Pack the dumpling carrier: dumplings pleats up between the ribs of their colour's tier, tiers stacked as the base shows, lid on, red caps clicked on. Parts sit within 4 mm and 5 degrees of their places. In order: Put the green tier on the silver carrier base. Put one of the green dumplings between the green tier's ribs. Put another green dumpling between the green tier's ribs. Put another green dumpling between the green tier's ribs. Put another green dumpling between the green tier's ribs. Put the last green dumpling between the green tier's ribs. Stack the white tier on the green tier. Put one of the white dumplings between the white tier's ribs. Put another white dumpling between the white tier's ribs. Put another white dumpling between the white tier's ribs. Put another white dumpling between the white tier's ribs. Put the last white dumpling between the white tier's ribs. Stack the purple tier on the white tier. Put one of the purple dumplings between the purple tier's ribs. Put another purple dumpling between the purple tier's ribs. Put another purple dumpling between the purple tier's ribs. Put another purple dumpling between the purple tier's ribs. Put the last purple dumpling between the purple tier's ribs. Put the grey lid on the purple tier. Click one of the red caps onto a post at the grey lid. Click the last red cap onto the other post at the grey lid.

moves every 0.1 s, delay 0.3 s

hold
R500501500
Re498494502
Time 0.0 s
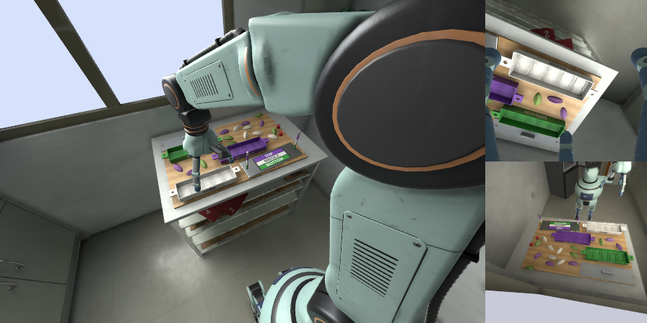C549 R473601338500600500405500468142t500418647i571541647m429541647e530510279

Re497489503
R499499501e497487503
Re497492502
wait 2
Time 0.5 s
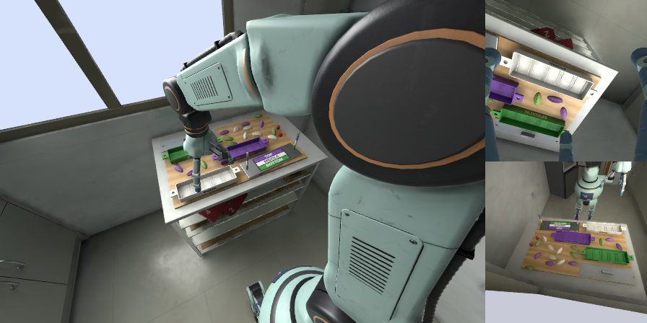C549 R473604338500600501405500468142t500418647i571541647m429541647e529510281

R501499499
hold
hold
hold
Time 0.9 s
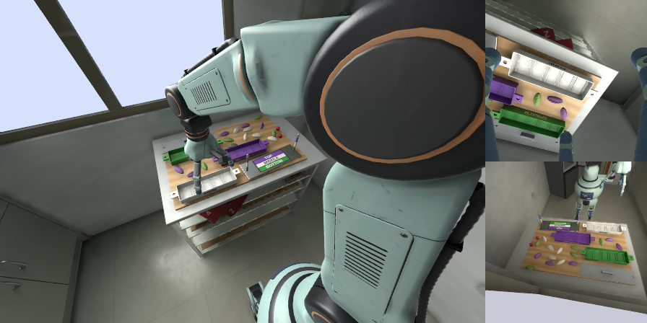C549 R473606338500600500405500468142t500418647i571541647m429541647e529510281

B503497501
B507492503
B511486504
B515482506
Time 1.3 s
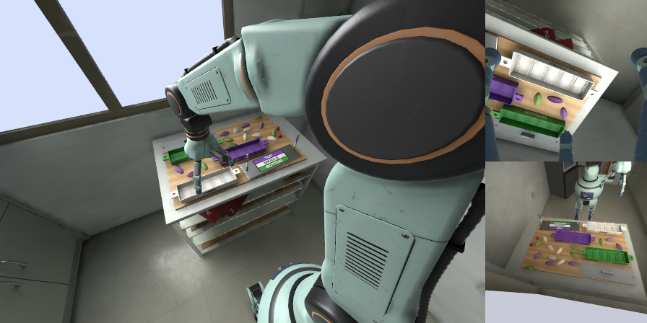C549 R473606338500600500405500468142t500418647i571541647m429541647e529510281

B519478507
B522475508
B525472509
B528468511
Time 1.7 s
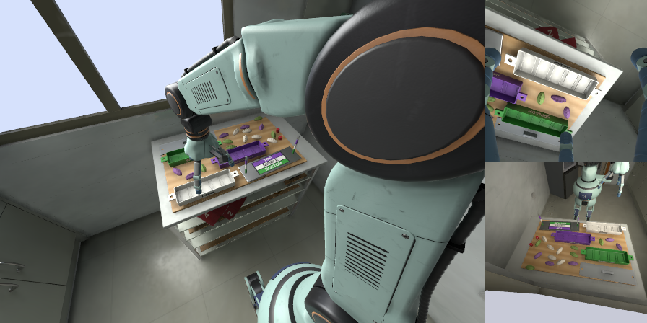C549 R473605339500600501405500468142t500418647i571541647m429541647e530510283

B530466511
B530465511
B531464512
B532463513
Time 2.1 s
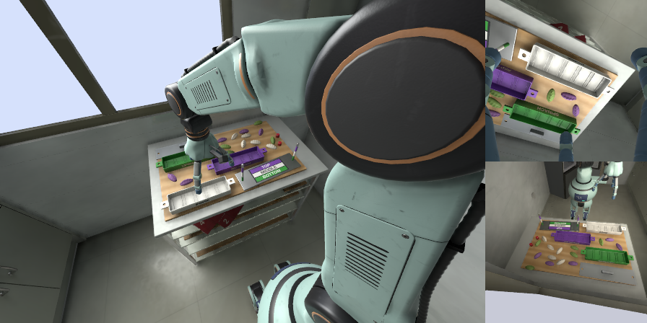C549 R473605339500600501405500468142t500418647i571541647m429541647e530510283

B532463512
B531465511
B530466511
B528468511
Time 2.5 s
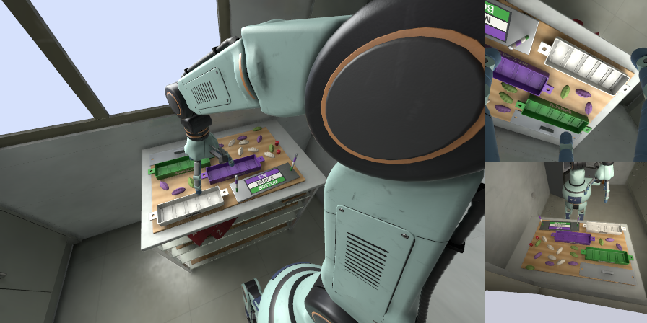C549 R473605338500600501405500468142t500418647i571541647m429541647e530510283

B526470510
B523473509
B519477507
B516481506
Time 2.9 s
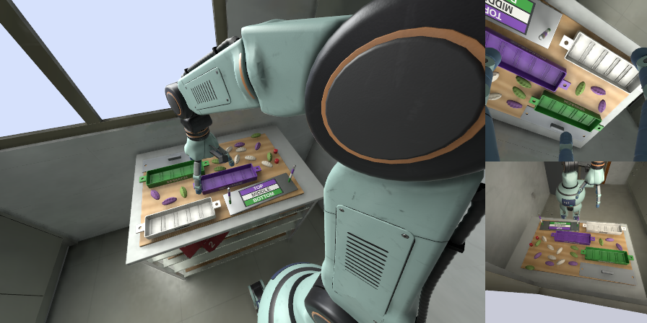C549 R473606338500600500405500468142t500418647i571541647m429541647e529510281

B513486505
B508490504
B504495502
hold
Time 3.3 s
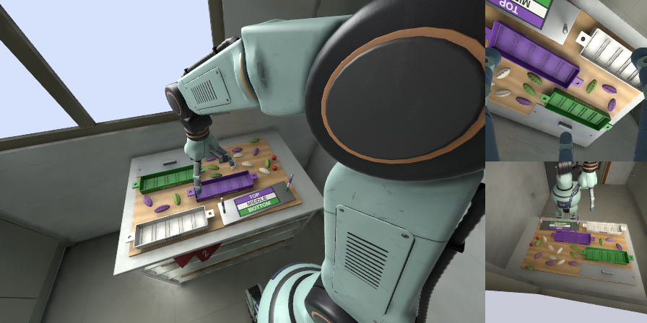C549 R473606338500600500405500468142t500418647i571541647m429541647e529510281

hold
hold
hold
hold
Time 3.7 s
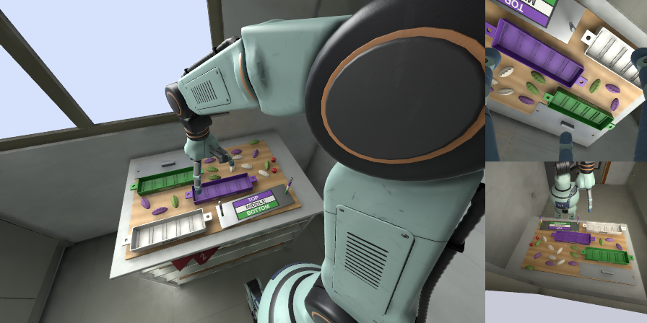C549 R473605338500600500405500468142t500418647i571541647m429541647e529510281

B500502500
B500509500
B501518500
B501524500
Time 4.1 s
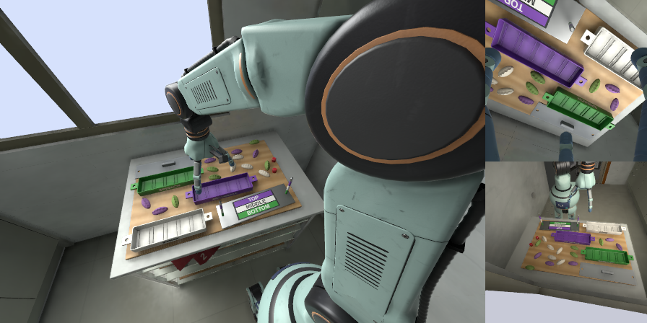C549 R473605338500600500405500468142t500418647i571541647m429541647e529510281

B501525500
B501522500
B500514500
hold
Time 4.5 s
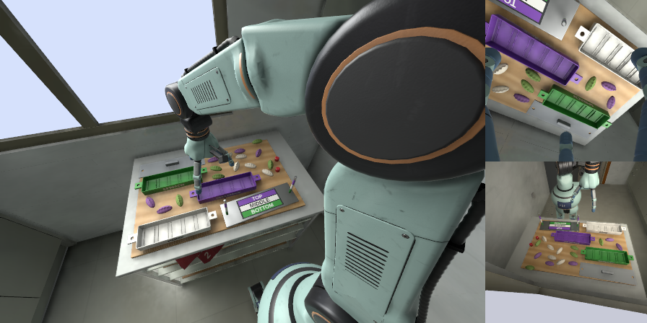C549 R473606338500600500405500468142t500418647i571541647m429541647e528510280

hold
hold
hold
hold
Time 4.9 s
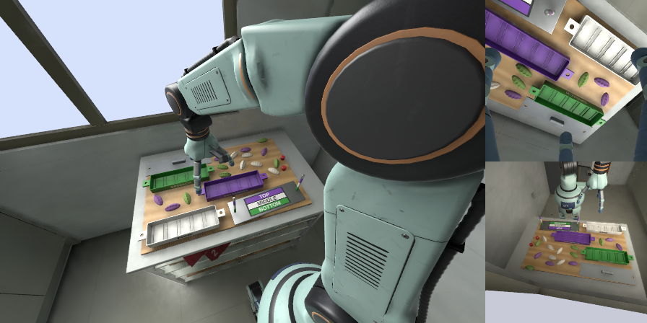C549 R473606339500600501405501468142t500418647i571541647m429541647e530510281

hold
hold
R496504504500499500500t500502500i498499500m502499500
R490509508500497500500t500505500i496498500m504498500
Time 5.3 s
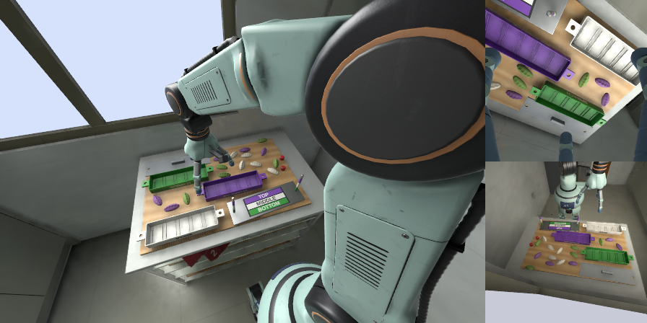C549 R473605338500600500405500468142t500418647i571541647m429541647e529510281

R483517514500495500500i496498500m504498500
R476524519500494500500t500502500i499500500m501500500
R471529524501493501500t500508502i489493503m511493503
R468531526501492501500t500501500i499499500m501499500
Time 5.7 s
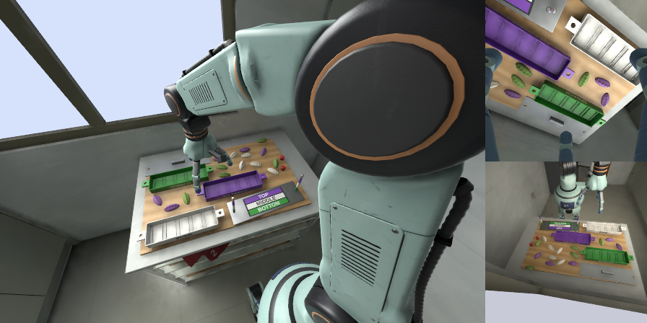C549 R470608341500600500406500465141t500422647i568539647m432539647e525513285

R468532526501491501500t500509502i487492503m513492503
R468532527501491501500t500497499i503502499m497502499
R468532527501491501500i504502498m496502498
R468532527501491501500
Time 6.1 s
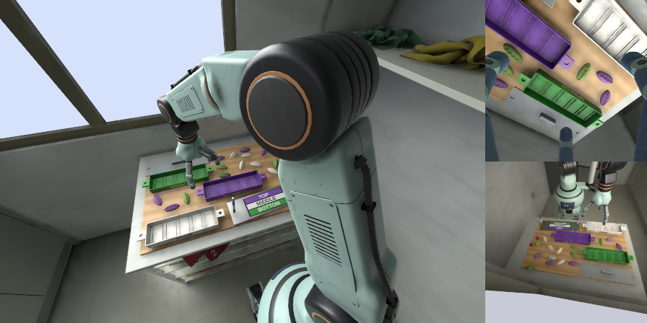C549 R458621351500600500411500455129t500426648i562536648m438536648e512523297

R468532527501491501500
R467532527501492501500
R467532527501492501500
R468532527501491501500
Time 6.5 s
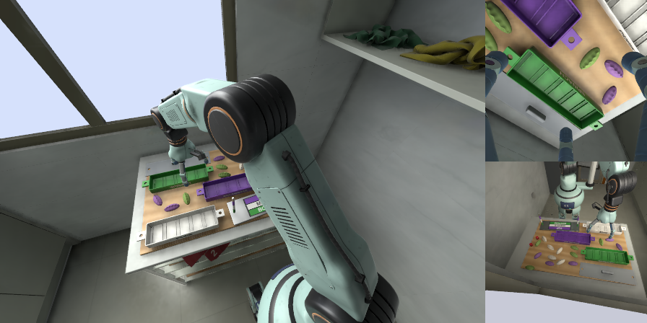C549 R444635363500600501418500443134t500424647i565537647m435537647e499540308

R470530525502491501500
R473527522502493502500
R480519516501495501500
R487512511501497501500
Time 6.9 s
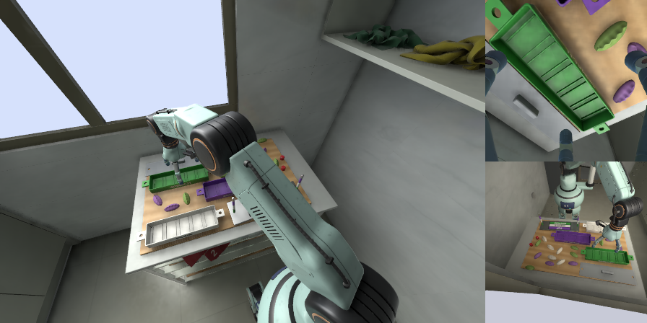C549 R432647373499600501425500434135t500424647i566537647m434537647e491558315

R493506505501498501500
hold
R500499500
hold
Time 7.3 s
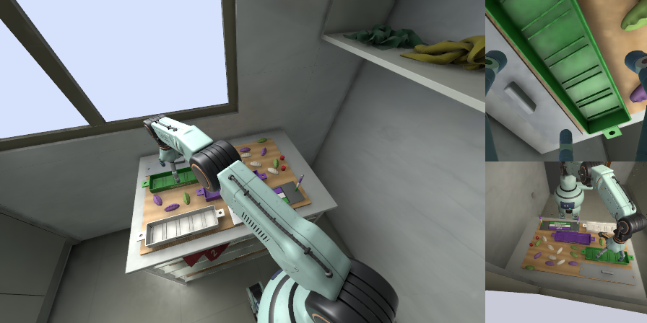C549 R422656381498600502430500428136t500424647i566537646m434537646e485581319

R500501501
R499506501
R498511501
R498516501
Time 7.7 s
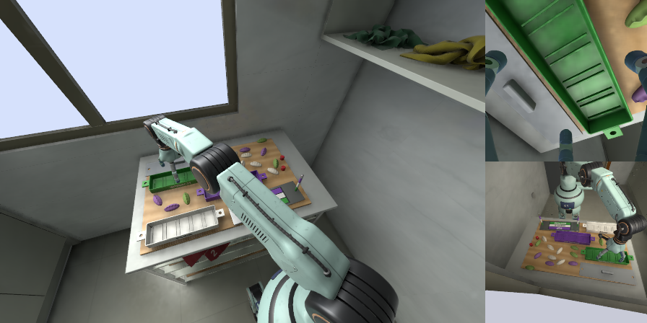C549 R422656381498600502431500428136t500424647i566537646m434537646e484581319

R498518502501500501500
R499519501
R500517500
R500514500
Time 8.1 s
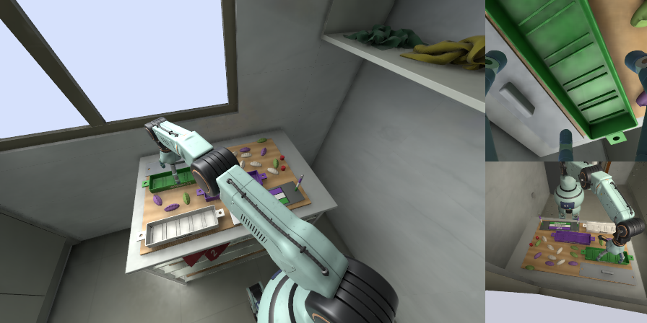C549 R422661381498600503431500428136t500424647i566537646m434537646e484586319

R500510500
R500506500
hold
hold
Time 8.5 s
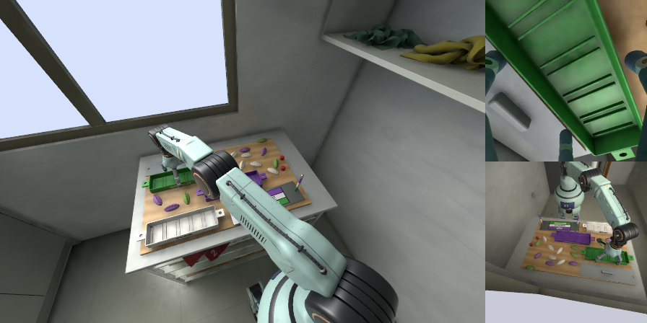C549 R421668382497600503431500428136t500424647i566537646m434537646e484589319

Rt500506500i495498500m505498500
hold
Ri495498500m505498500
Rt500502500i496497500m504497500
Ri499499500m504497500
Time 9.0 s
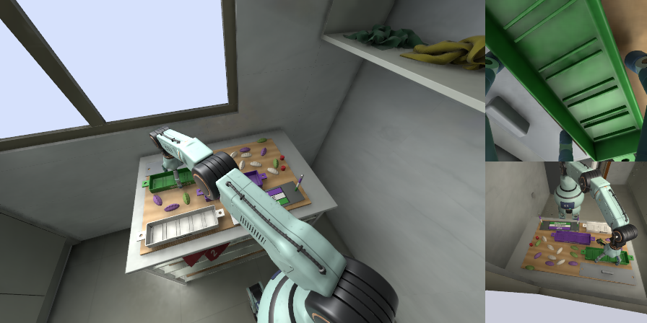C549 R421669382497600503431500428130t500427647i563536647m437536647e484589320

Rt500502500m504497500
Rt500504500m500501500
Rt500504500m499501500
Rt500504500
Rt500504500i500499500
hold
Rt500504500
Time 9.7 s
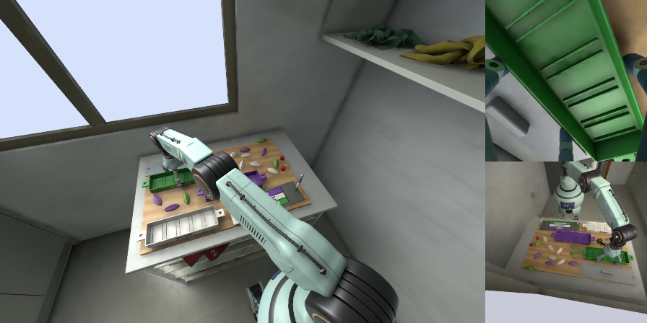C549 R421669382497600503431500428122t500433647i562536646m441534647e484589320

Rt500499500i498498501m501499500
Rt500502501i493495502m506497501
Rt500506501i488492502m511494501
Rt500509501i485491502m513493501
Rt500509501
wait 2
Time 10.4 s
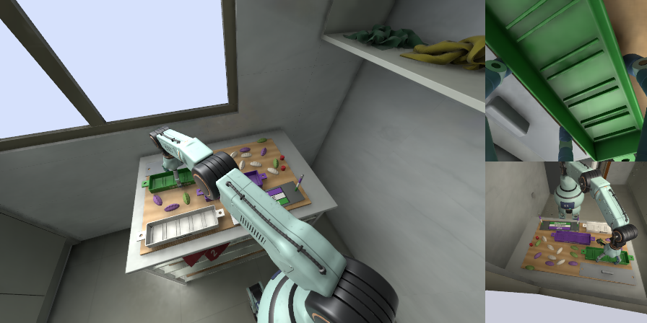C549 R421669382497600503431500428116t500434647i560535646m445530647e484589320

Rm509497501
hold
R500499500
R500495500
R500489500
R505479499
R512473497
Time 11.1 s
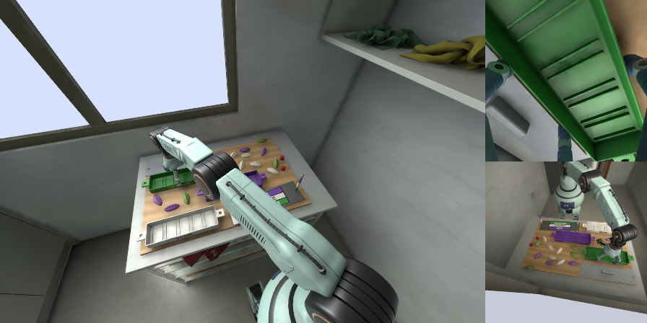C549 R421669382497600503431500428114t500436647i560536646m446528647e484588319

R525470493500499500500
R537472489
R546475487
R549480486499499499500m510499500
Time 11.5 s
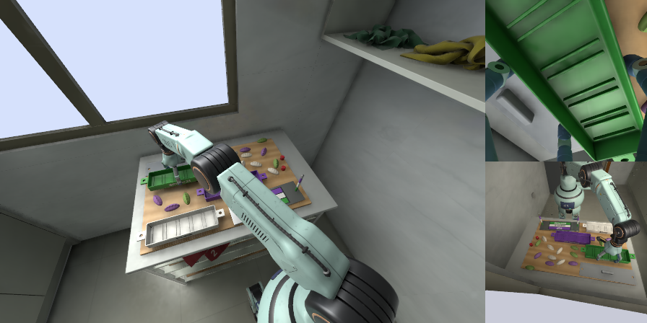C549 R425660381497600504431500428114t500436647i560536646m446528647e487572318

R549482485
R549482485499499499500
R550481486
R550482486499499500500
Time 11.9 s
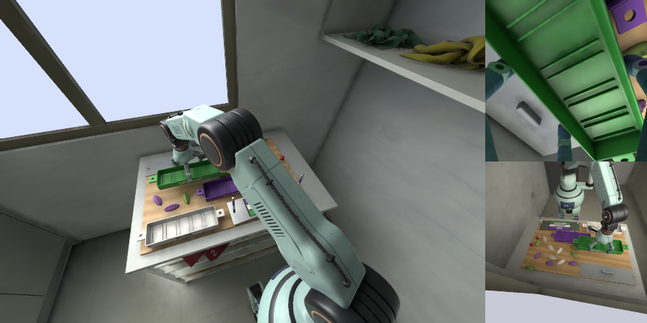C549 R444650375496600504432500427114t500436647i560536646m446528647e500546314

R549482486
R549482486499499499500
R549482486
R549482486499499499500
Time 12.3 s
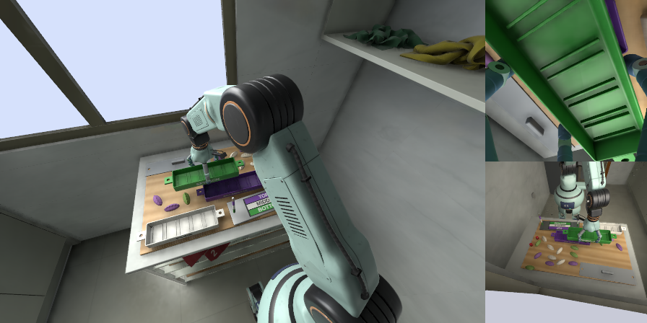C549 R466643369496600504433500426114t500436647i560536646m447528647e513530308

R549482486
R548482486500499499500
R548482486
R549483486499499499500
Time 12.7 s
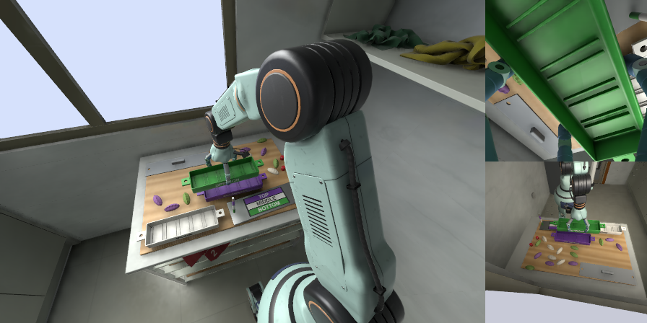C549 R485636363496600503434500425114t500436647i560536646m447528647e523521301

R550484486
R548488487499499499500i486491502m510500501
R544499488
R536513490
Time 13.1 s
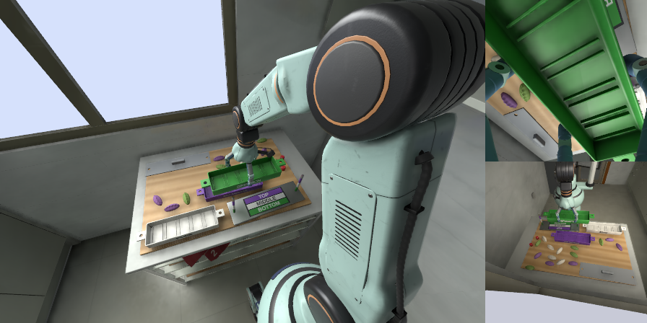C549 R509628356496600504435500424114t500436647i560536646m447528647e537511289

R524524494m508497500
R513529497
R505524498500499500500
R502516499
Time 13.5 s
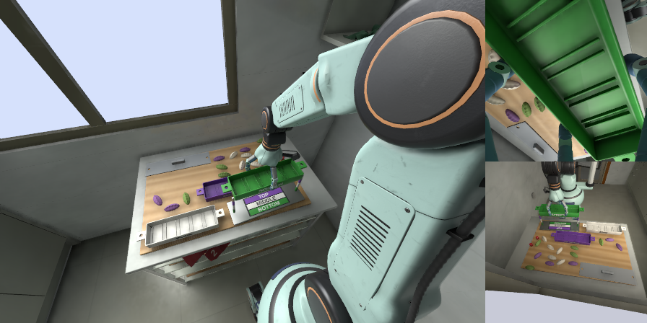C549 R525628351496600503436500423114t500436647i561536646m447529648e541509285

R501507499
hold
R499499500
hold
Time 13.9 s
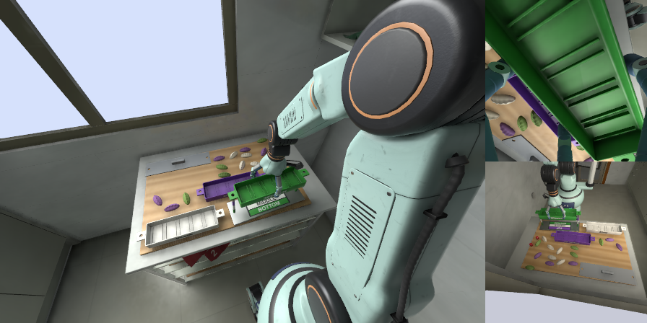C549 R529639350496600503437500423114t500436647i561535646m447528647e541512291

hold
hold
R500501500499500499500
R500504500498500499500m509499501
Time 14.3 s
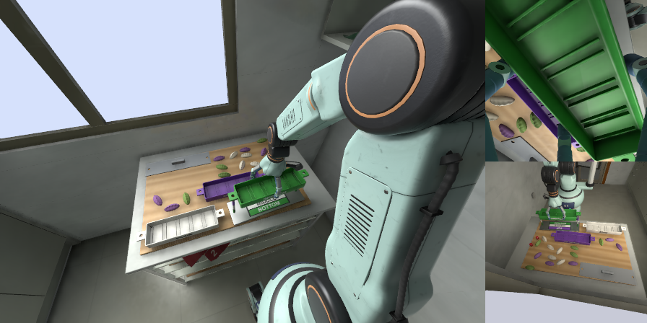C549 R528639350496600503437500423113t500436647i561535646m447528647e541512291

R500507500
R500508500
R500507499
R500507499
hold
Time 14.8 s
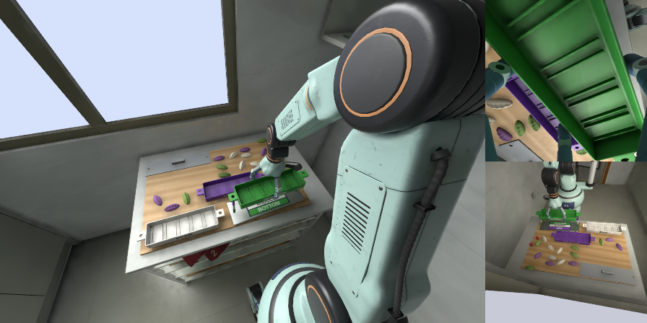C549 R528642350497600501437499423113t500436647i561535646m447528648e540513294

hold
hold
hold
R500505500
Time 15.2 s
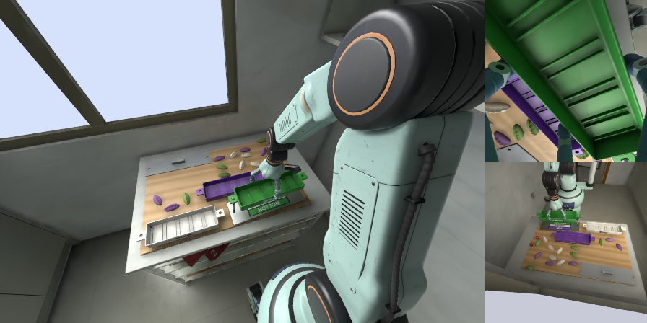C549 R528644349497600501437499423113t500436647i561535646m447528648e540514295

R500512500
R500521500
R500527500
R500530500
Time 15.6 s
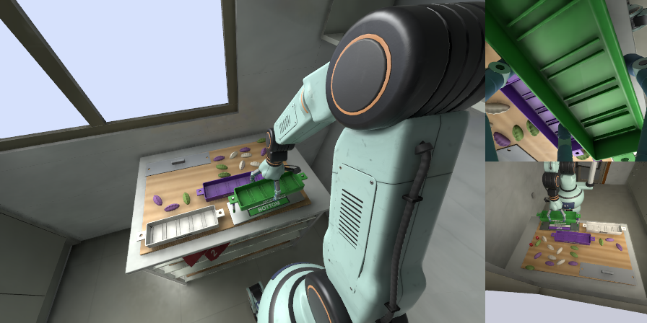C549 R528647350497600502437499423113t500436647i561535646m447528648e540515297

R500530499500500501500
R501525499
R501518500i486491502m510500500
R500512500
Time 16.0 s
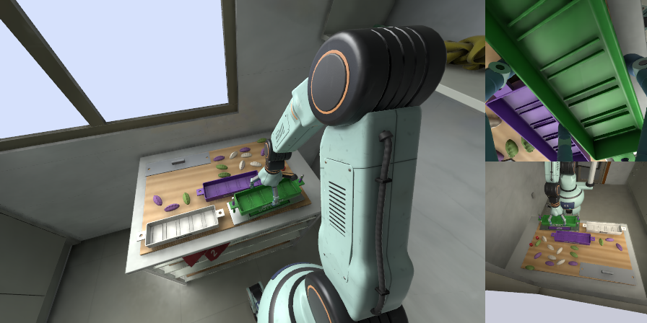C549 R528660349496600501437499423113t500436647i561535646m447528648e538522307

R500508499t500505500i490493502m507500500
R500504499t500501500i496498501m502500500
Rt500499500i501501500m499500500
Rt500497500i503502500m497502500
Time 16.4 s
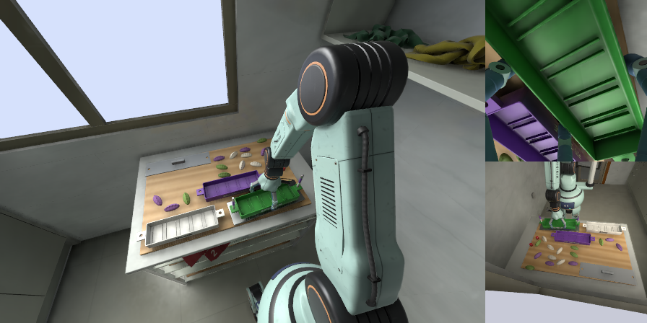C549 R529666349496600501437499423113t500436647i561535646m447528648e537525312

Rt500495500i504502500m496503500
Rt500489500i507504500m489509500
R500500500t500489499i502501500m488510499
Rt500493499i499499500m493507499
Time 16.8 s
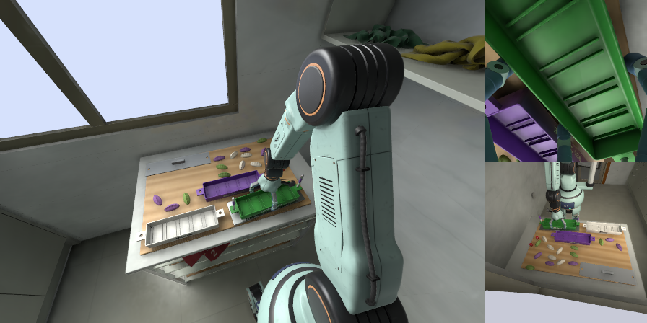C549 R528666349496600502437499423118t500434647i563537646m445528648e537526312

Rt500499499m499502499
Rt500501500
hold
Rt500501500
